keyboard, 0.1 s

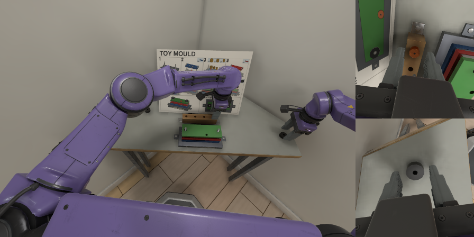R 500 564 304, 0 100 0, -24 0 -97, 47. L 173 534 391, 0 100 0, -4 0 -100, 34. Base. Camera 1422, 0 83 56, 100 0 0

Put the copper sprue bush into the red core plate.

L> f7
